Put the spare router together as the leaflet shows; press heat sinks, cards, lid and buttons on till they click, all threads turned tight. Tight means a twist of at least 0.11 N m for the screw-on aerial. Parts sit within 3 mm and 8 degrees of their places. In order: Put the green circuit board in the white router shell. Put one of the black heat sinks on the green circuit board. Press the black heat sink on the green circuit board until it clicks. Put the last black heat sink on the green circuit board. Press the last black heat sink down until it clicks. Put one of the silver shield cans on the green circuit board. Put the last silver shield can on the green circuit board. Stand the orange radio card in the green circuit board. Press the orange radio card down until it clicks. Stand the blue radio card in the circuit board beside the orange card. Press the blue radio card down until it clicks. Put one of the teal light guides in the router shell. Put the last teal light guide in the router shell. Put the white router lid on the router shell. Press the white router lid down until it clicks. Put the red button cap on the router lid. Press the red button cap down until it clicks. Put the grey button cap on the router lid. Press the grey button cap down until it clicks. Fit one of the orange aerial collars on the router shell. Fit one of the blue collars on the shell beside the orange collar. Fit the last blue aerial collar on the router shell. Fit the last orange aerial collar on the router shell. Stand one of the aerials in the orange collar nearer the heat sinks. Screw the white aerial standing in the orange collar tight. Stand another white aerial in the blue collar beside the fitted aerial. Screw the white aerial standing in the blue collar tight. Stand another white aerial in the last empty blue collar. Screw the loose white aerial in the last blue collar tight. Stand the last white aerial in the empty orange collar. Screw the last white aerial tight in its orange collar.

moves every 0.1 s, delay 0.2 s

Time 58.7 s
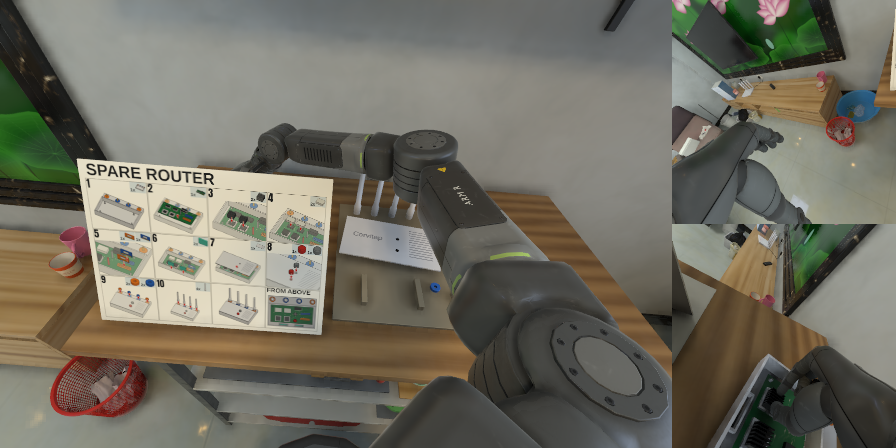C545 R448622388498600502408498539002t515533624i516556624m506544572r490540563l479539557e539560345 L380552209500600500576500435096t515512623i521394624m504394625r487393622l472396602e407546128 E461540

R503519499m500500497r500501498l500501498
R503514499e499500500 L499499504
R503507499
R503499499
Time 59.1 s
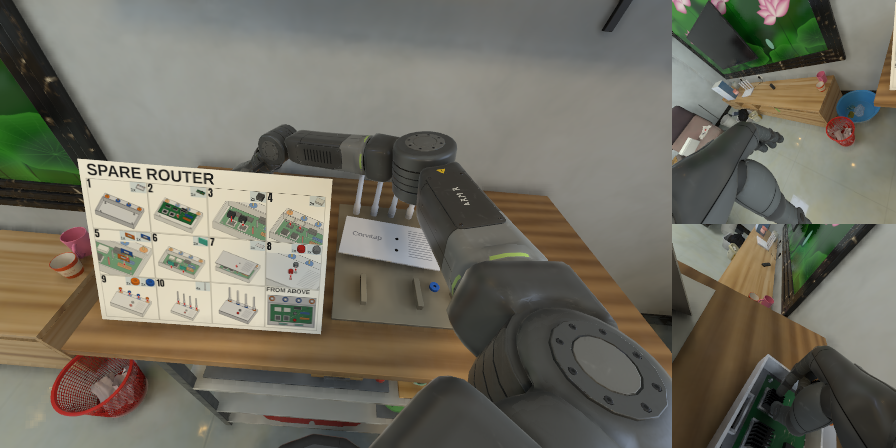C545 R448622389498600502408498539002t515533624i516556624m506544568r490541561l479541555e539560345 L380552209500600500576500435096t515512623i521394624m504394625r487393622l472396602e406546129 E461540

R503496499r500501499
R502496499m500500498r500501498l500500499
Rt500502500i500498499l500500498
Rt500496501i499506501m500501504r500500504l500499503
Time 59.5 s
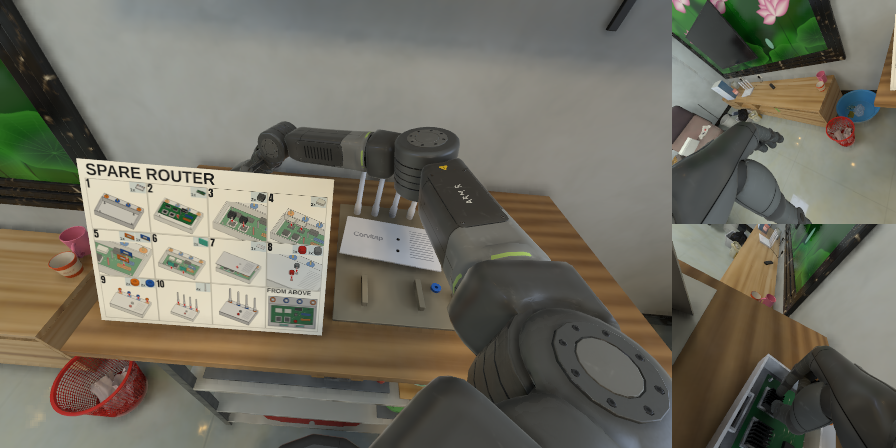C546 R450622387500600501408500538000t515536623i516555625m506544568r490541560l478541555e540558344 L380552209500600500576500435096t515512623i521394624m504394625r487393622l472396602e407546127 E461540

R501498500
hold
Rm500500502r500500502l500500502
Rm500500502r500500502
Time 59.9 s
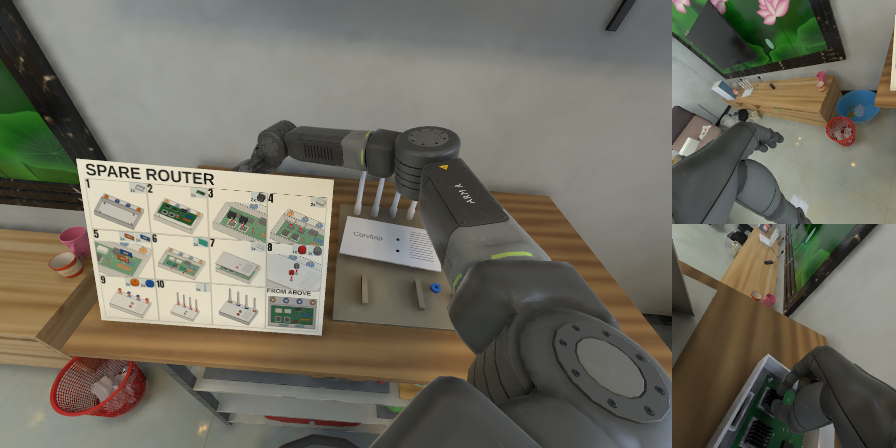C546 R449621387500600501408500538004t515533624i516560625m506545572r490541564l478540558e540558344 L380552209500600500576500435096t515512623i521394624m504394625r487393622l472396602e407546127 E461540

R501498500t500496501i500504500
R501496500t500490501i500510500m500499501r500499501l501500501
R504490499t500485500i500515500m500499501
R514479498500499500500r500499501
R528474496500497500500
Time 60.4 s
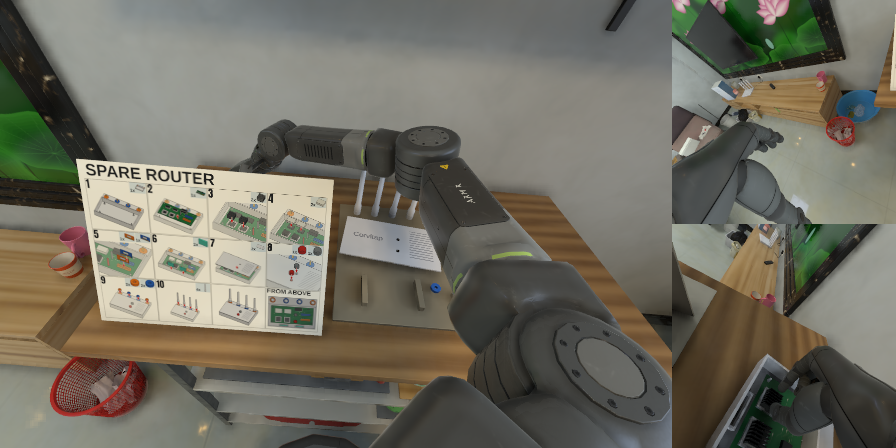C546 R450620387500600501408500538013t515527625i516567625m506544573r490541566l479540559e541557344 L380552209500600500576500435096t515512623i521394624m504394625r487393622l472396602e407546127 E461540

R547481494500495500500
R561494491500494500500
R569501491499493500500l500499500e563500488
R569502490499493500500e560500484
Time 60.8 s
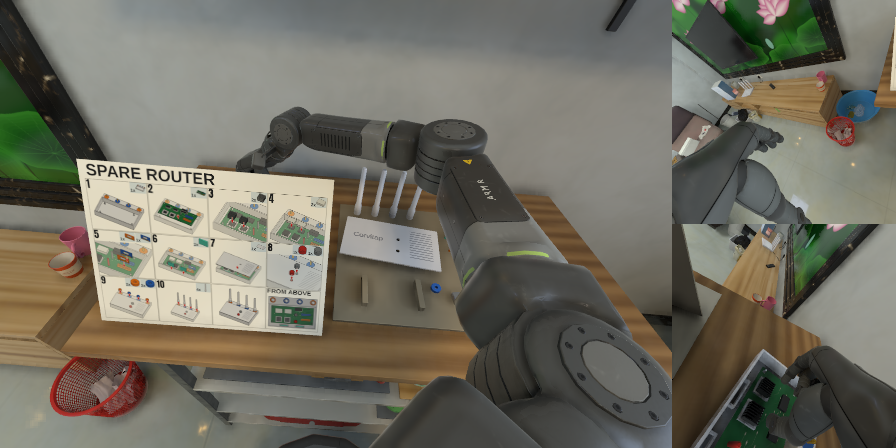C546 R465613385500600501406500533027t515518624i515576625m506544574r490540566l479540559e557555343 L380552209500600500576500435096t515512623i521394624m504394625r487393622l472396602e407546128 E461540

R566502488499493500500e557500480
R565502483499493500500
R561502476499493500500
R559502468500493499500
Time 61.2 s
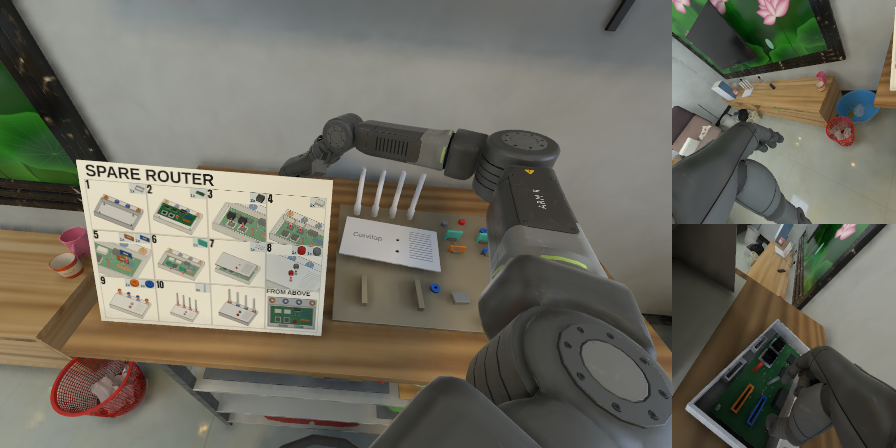C546 R488614382500600501403499525027t515518624i515576625m506544574r490540566l479539559e580555336 L380552209500600500576500435096t515512623i521394624m504394625r487393622l472396602e407546127 E461540

R556502464500494499500
R556502461499494499500
R555501461499494500500
R555502462499494500500
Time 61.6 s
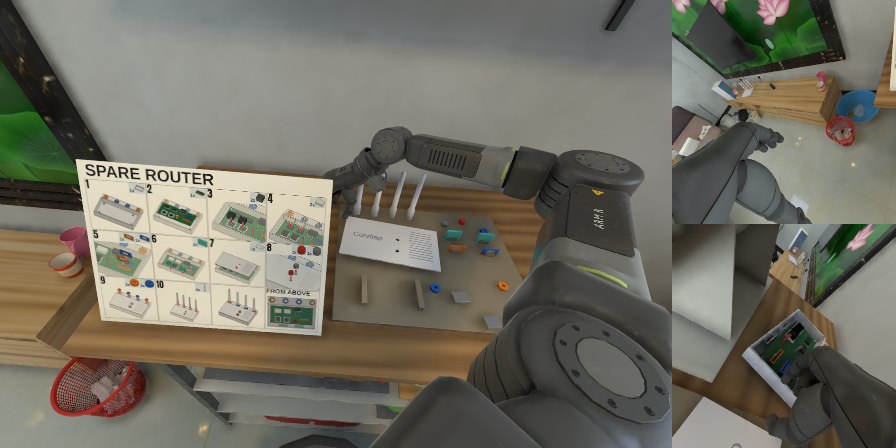C546 R511615369500600501401500517027t515518624i515576625m506544574r490540566l479539559e601555322 L380552209500600500576500435096t515512623i521394624m504394625r487393622l472396602e407546128 E461540

R556502462499494500500e538498449
R555502462499494499500e532500448
R555502462499494499500
R555502463499494499500
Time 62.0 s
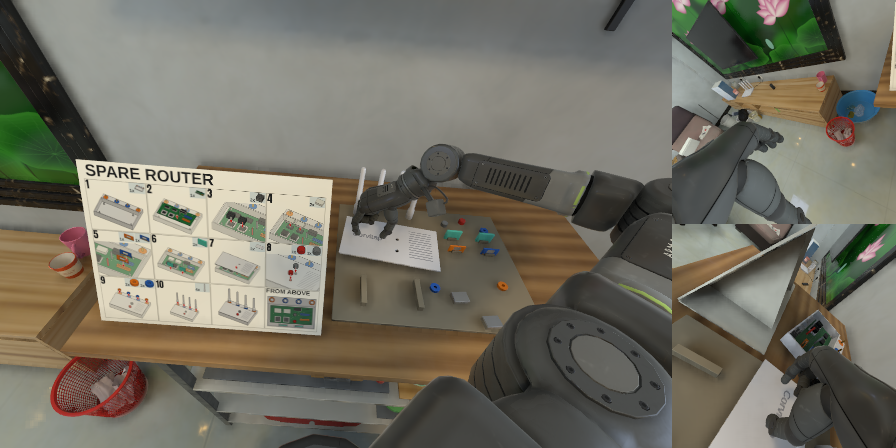C546 R536615353500600501400500508027t515518624i515576625m506544574r490540566l479539559e616554302 L380552209500600500576500435096t515512623i521394624m504394625r487393622l472396602e406546128 E461540

R556502463499494500500
R556502465499494500500e515501442
R557502465499493500500e510504444
R553501468499494499500
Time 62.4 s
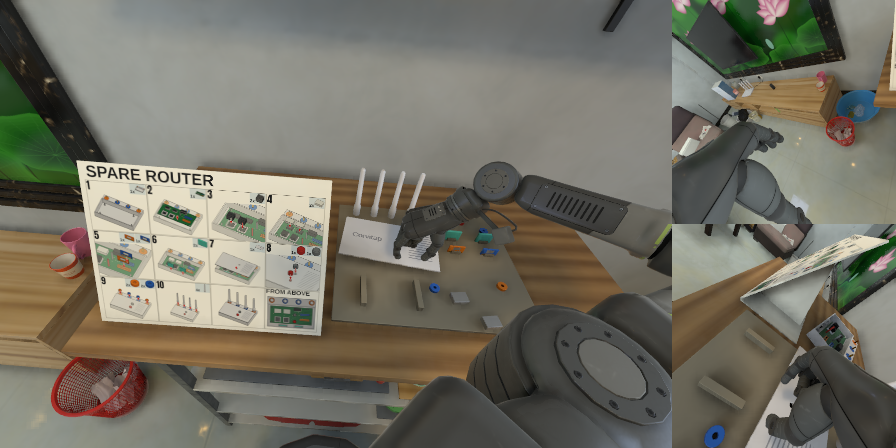C545 R555616340500600501400500501027t515518624i515576625m506544574r490540566l479539559e624553279 L380552209500600500576500435096t515512623i521394624m504394625r487393622l472396602e406546128 E461540

R542501474499495499500
R528501483
R514501492
hold
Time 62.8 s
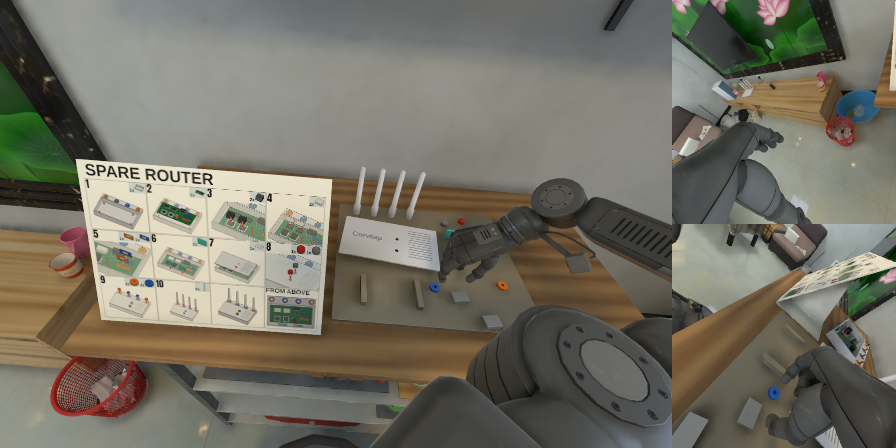C545 R574616328500600501400500493027t515518624i515576625m506544574r490540566l479539559e626554263 L380552209500600500576500435096t515512623i521394624m504394625r487393622l472396602e406546128 E461540

hold
hold
hold
hold
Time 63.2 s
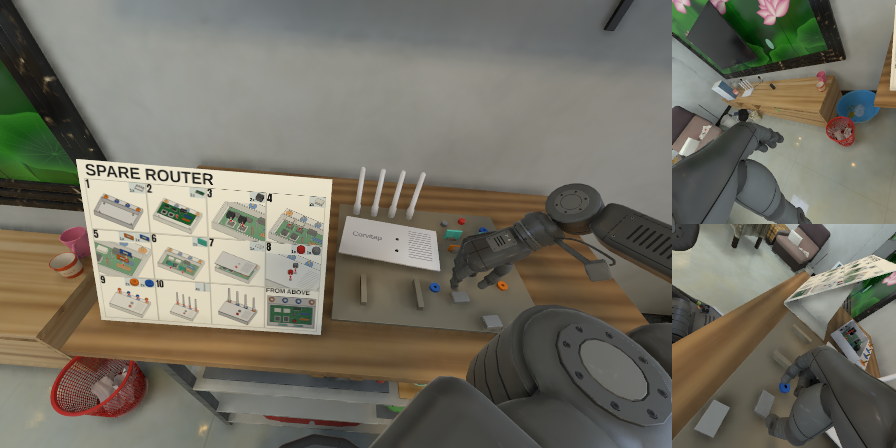C546 R577617327500600500400500493027t515518624i515576625m506544574r490540566l479539559e626553262 L380552209500600500576500435096t515512623i521394624m504394625r487393622l472396602e406546128 E461540

hold
R498500502
hold
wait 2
R500509500500499500500
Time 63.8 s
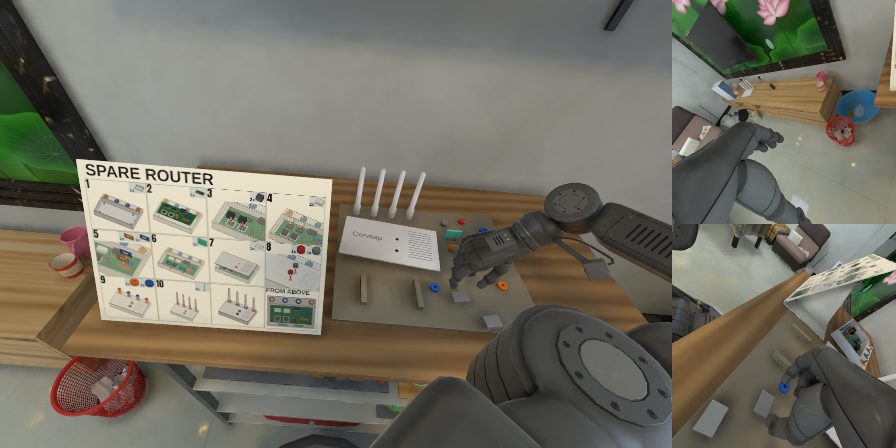C546 R576617327500600500400500493027t515518624i515576625m506544574r490540566l479539559e626553263 L380552209500600500576500435096t515512623i521394624m504394625r487393622l472396602e406546128 E461540

R500519500
R499523501
R499521501
R500516500
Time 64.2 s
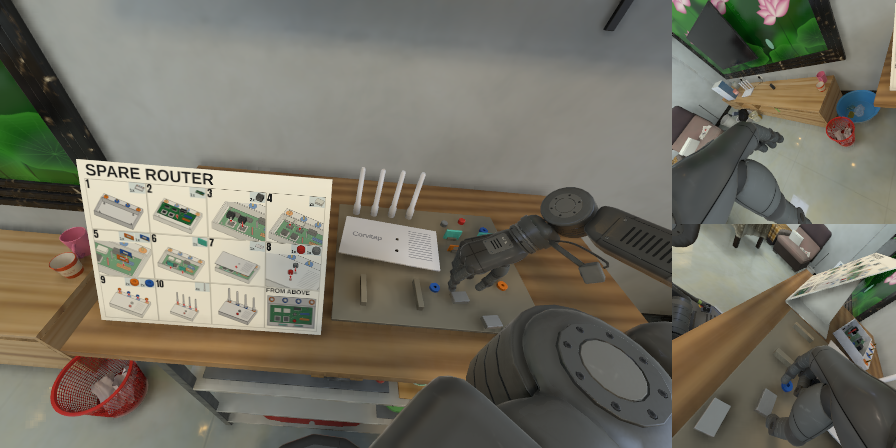C546 R576623327500600500400500492027t515518624i515576625m506544574r490540566l479539559e626554264 L380552209500600500576500435096t515512623i521394624m504394625r487393622l472396602e406546128 E461540

R500510500
R499504501
R499501501
hold
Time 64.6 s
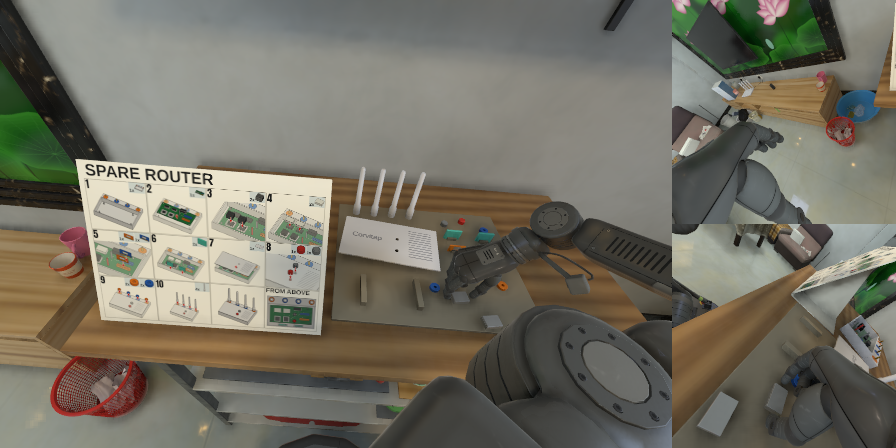C546 R576627327500600500400500492027t515518624i515576625m506544574r490540566l479539559e626555265 L380552209500600500576500435096t515512623i521394624m504394625r487393622l472396602e406546128 E461540

hold
Rt500505500i500495500
hold
Ri500495500
Rt500503500i500495500
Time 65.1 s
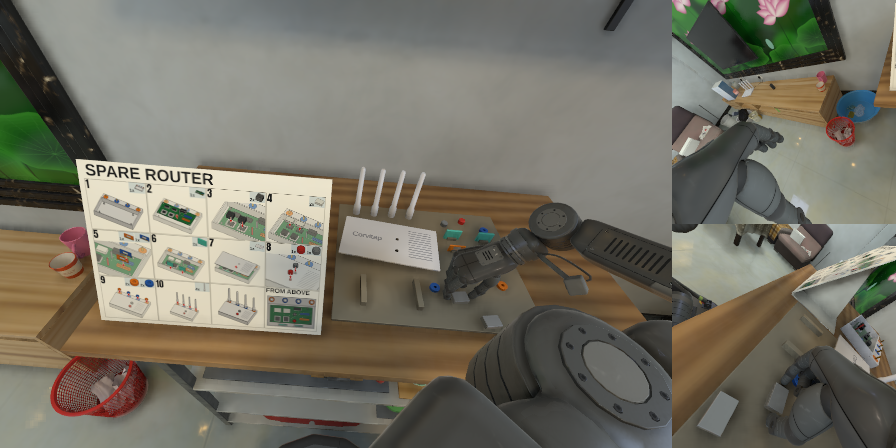C546 R576627327500600500400500492021t515521624i516572625m506544574r490540566l479539559e626555265 L380552209500600500576500435096t515512623i521394624m504394625r487393622l472396602e406546128 E461540

Rt500503500i500495500
Rt500503500i500495500
Ri500497499
Rt501508499i501492498m500500498r500500498l500501498
Rt501513497i501487496m500500497r500500497l501500497
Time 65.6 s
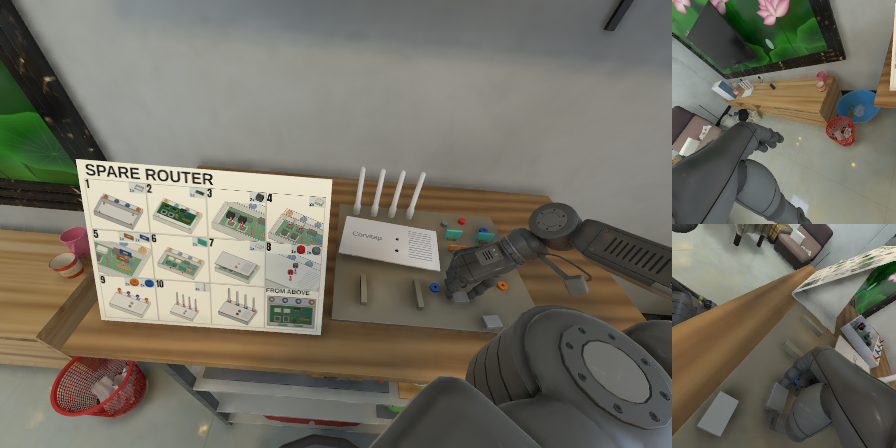C546 R576627327500600500400500492019t515523624i515569626m506544574r490540566l479539559e626555265 L380552209500600500576500435096t515512623i521394624m504394625r487393622l472396602e406546128 E461540

Rt501514497m500500497l501501497
Rt501515496i502486496m500500497r500500497l501501497
Rm500500497r500500497
Rm500500497l500500498
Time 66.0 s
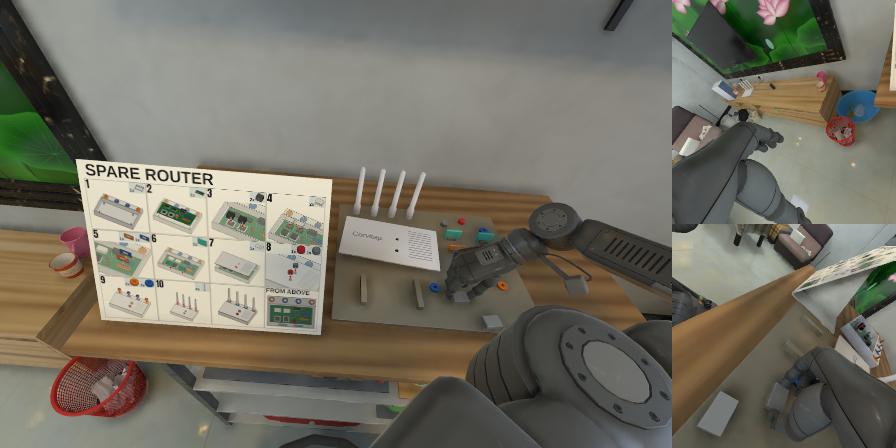C546 R576627327500600500400500492017t515524624i515568625m506544570r491540563l479540556e626555265 L380552209500600500576500435096t515512623i521394624m504394625r487393622l472396602e406546128 E461540

Rt501514497m500500497r500500497l500500498
hold
Rm500500497r500500497l500501498
R499495500
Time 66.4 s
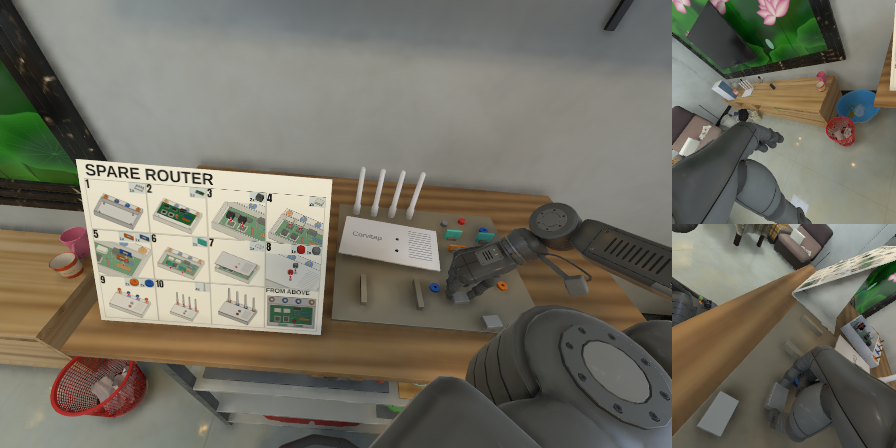C546 R576627327500600500400500492017t515524624i516568625m506544567r491540560l479540553e626555265 L380552209500600500576500435096t515512623i521394624m504394625r487393622l472396602e406546128 E461540

R498488501m500500497r499501498l500501498
R494473504
R487462510500501500500
R470469521500504500500m500501499r500502499e499497521
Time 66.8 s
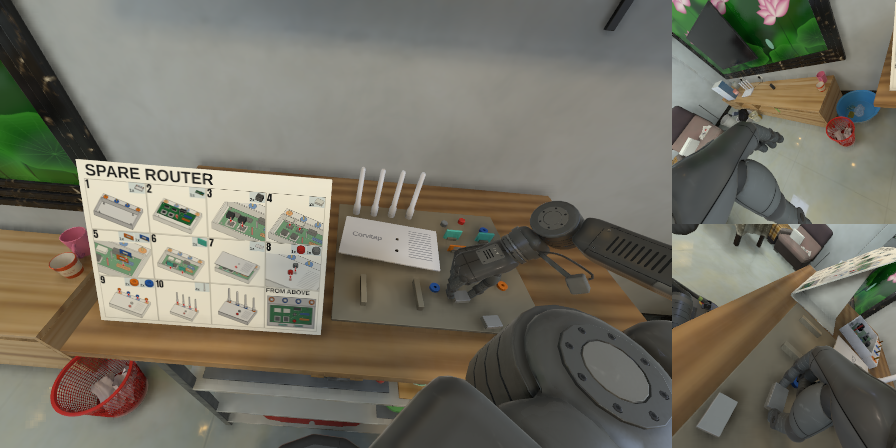C546 R576623328500600500400500492017t515524624i516568625m506544563r490541557l479541551e626554265 L380552209500600500576500435096t515512623i521394624m504394625r487393622l472396602e406546128 E461540

R453483532500506500500e497501539
R443495539500507500500
R442499540500507500500
R441499540500508501500
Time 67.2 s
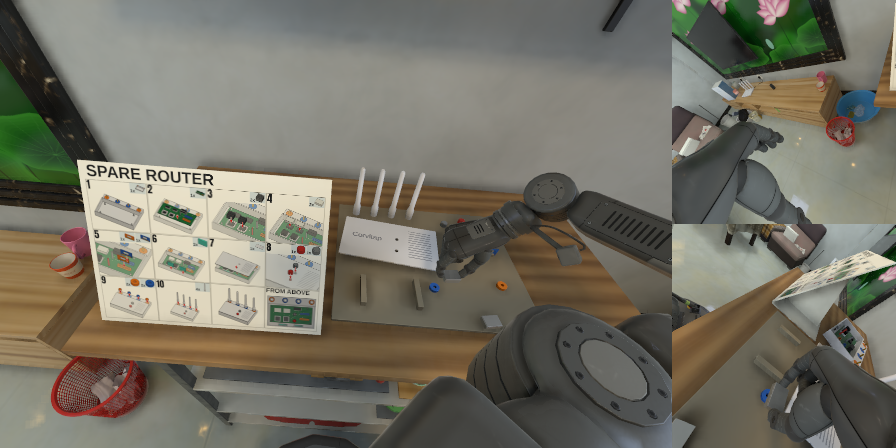C546 R560614338500600500400500499017t515524624i516568625m506545562r490542556l479541551e624553278 L380552209500600500576500435096t515512623i521394624m504394625r487393622l472396602e406546128 E461540

R442499539500508501500
R442499540501508500500
R441499540501508500500
R441500540501508500500
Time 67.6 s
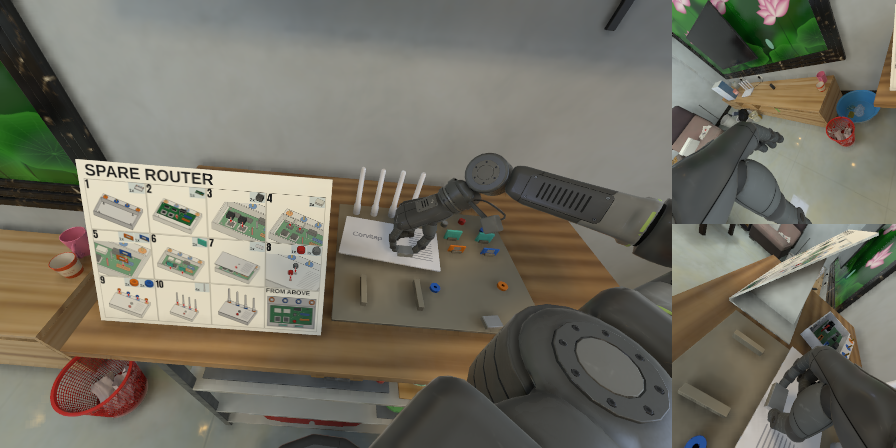C546 R538614353500600500400500509017t515524624i516568625m506545562r490542556l479541551e616553301 L380552209500600500576500435096t515512623i521394624m504394625r487393622l472396602e406546128 E461540

R441500540500508500500
R441500539500508500500
R440500538501508500500e454502544
R440499538501508500500e451501539
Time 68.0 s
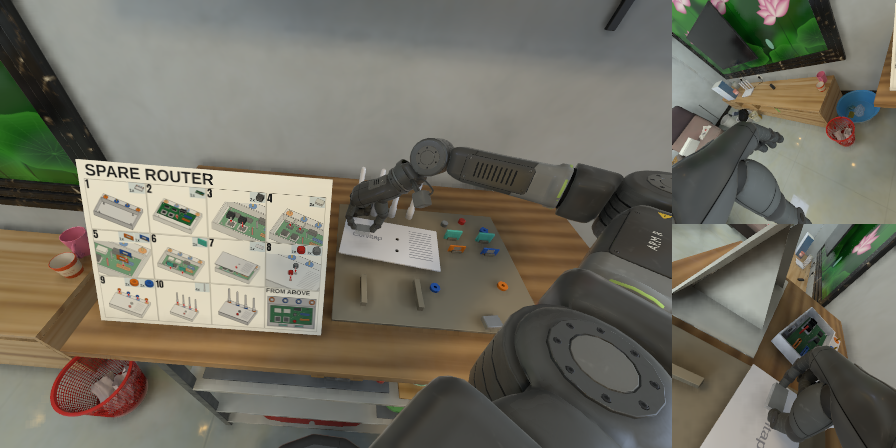C546 R515614367500600499402501519017t515524624i516568625m506545562r490542556l479541551e601555321 L380552209500600500576500435096t515512623i521394624m504394625r487393622l472396602e406546128 E461540

R440499538501509500500e445500537
R440500536501509500500
R440500535501508500500
R439499533501508500500
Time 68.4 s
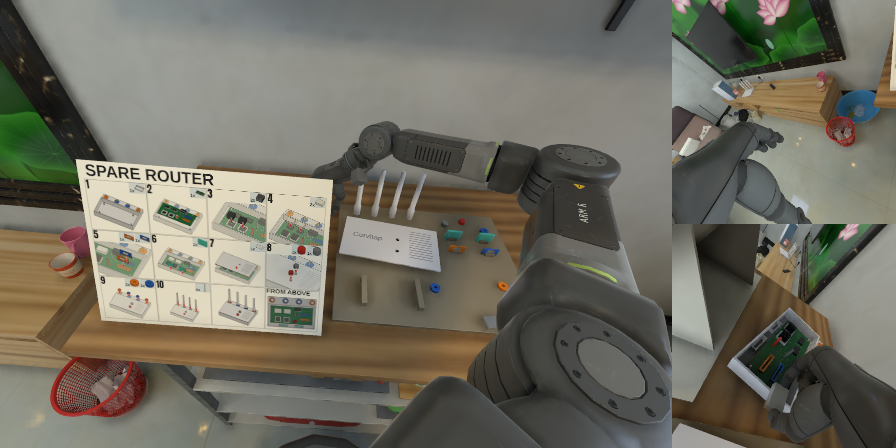C546 R494614380500600499404501529017t515524624i516568625m506545562r490542556l479541551e580556336 L380552209500600500576500435096t515512623i521394624m504394625r487393622l472396602e407546127 E461540

R440502529501508500500
R453513522501507500500e448504511
R468524515501505500500
R486524509
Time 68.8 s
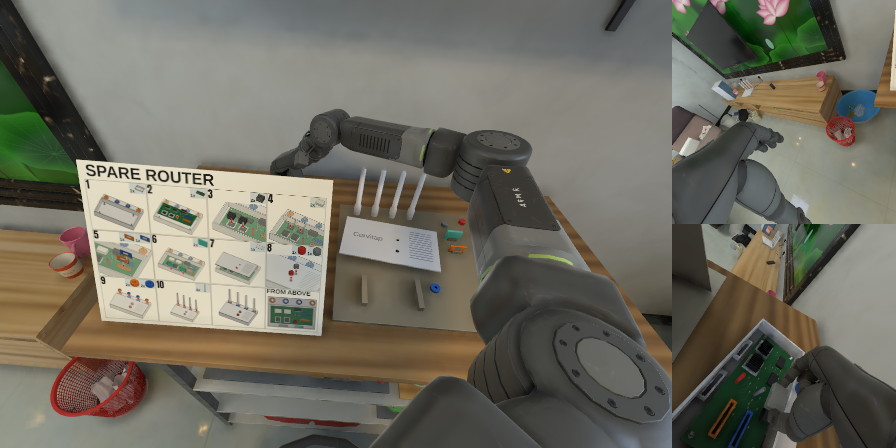C546 R470615391500600499408500539017t515524624i516568625m506545562r490542556l479541551e556557343 L380552209500600500576500435096t515512623i521394624m504394625r487393622l472396602e407546127 E461540

R497516504
R502507502
hold
hold
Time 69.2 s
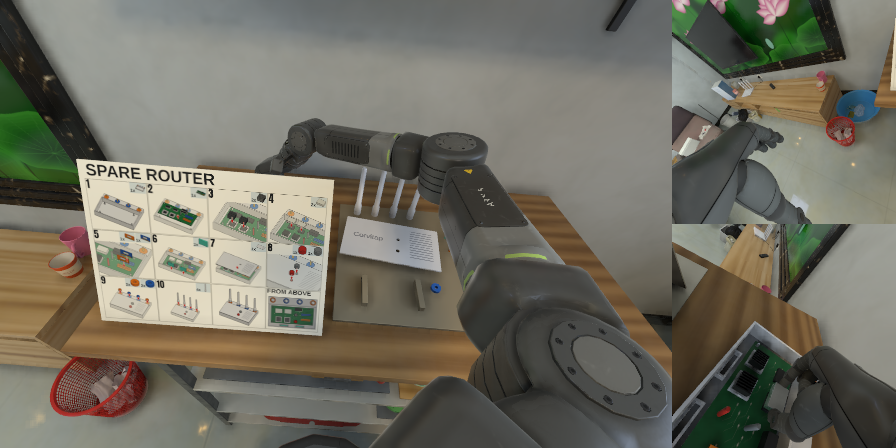C546 R465622394500600499409501541017t515524624i516568625m506545562r490542556l479541551e551560343 L380552209500600500576500435096t515512623i521394624m504394625r487393622l472396602e407546127 E461540

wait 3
R502499499
hold
R502499499
hold
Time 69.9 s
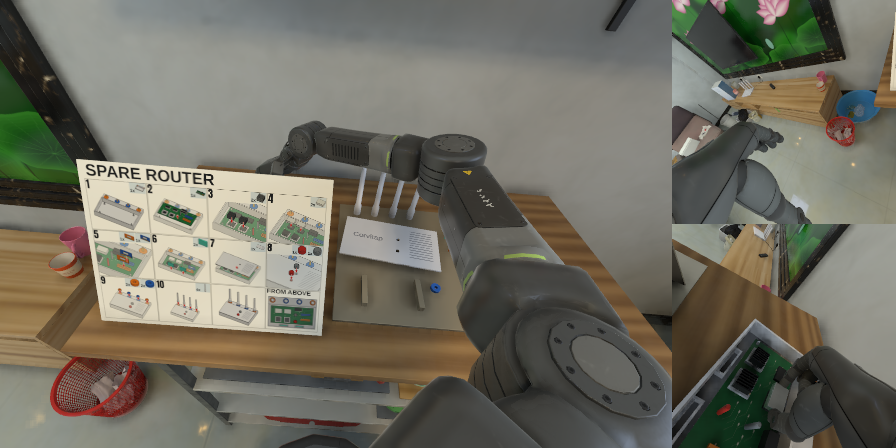C546 R465623394500600500409500541017t515524624i516568625m506545562r490542556l479541551e551560343 L380552209500600500576500435096t515512623i521394624m504394625r487393622l472396602e407546127 E461540

hold
hold
R500500500
R500502500
R500504499
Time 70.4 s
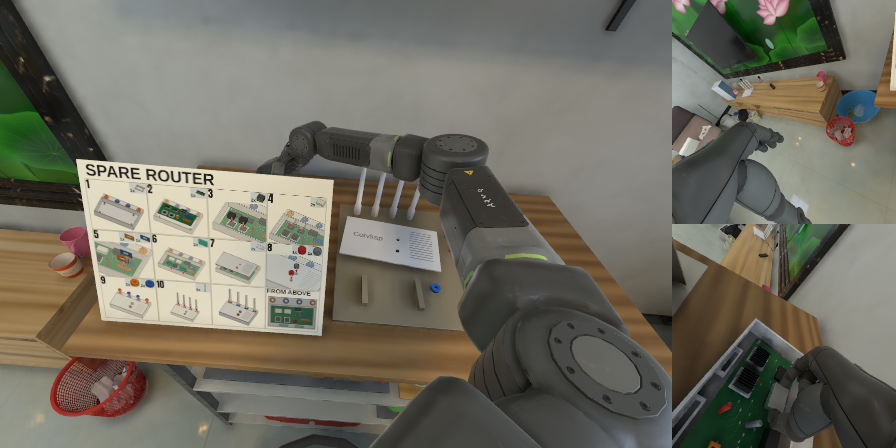C546 R465623394500600500409500541017t515524624i516568625m506545562r490542556l479541551e551560343 L380552209500600500576500435096t515512623i521394624m504394625r487393622l472396602e407546127 E461540

R501504500
R501504500
R501504500t502515497i501487497
R500504500
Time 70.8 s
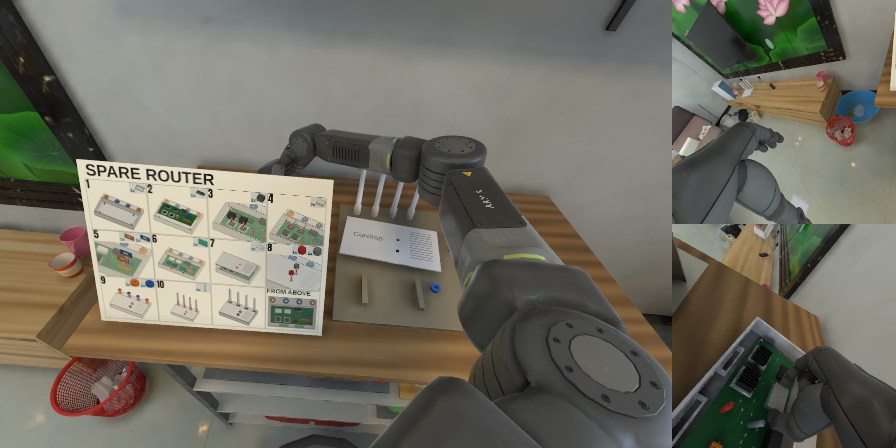C546 R465625394500600500409500541017t515524624i516568625m506545562r490542556l479541551e551561343 L380552209500600500576500435096t515512623i521394624m504394625r487393622l472396602e407546127 E461540

R500504500
hold
R501501500
hold
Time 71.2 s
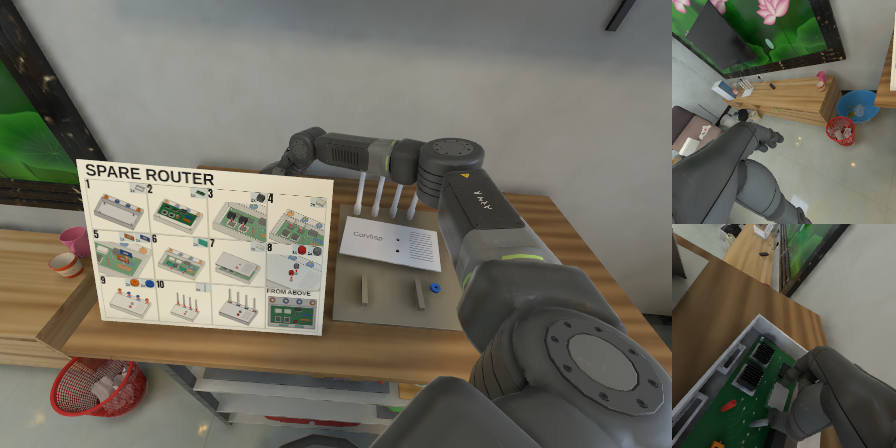C546 R465626394500600500409500541018t516524624i515569626m506545562r490542556l479541551e551562343 L380552209500600500576500435096t515512623i521394624m504394625r487393622l472396602e407546128 E461540

hold
Rt501507499i501493499
Rt500499500i500499500
Ri500501500
Rt500499500i500502500
Rt500498500i500502500
Rt500497500i500503500
Ri500503500
Rt500497500i500503500
Rt499497500
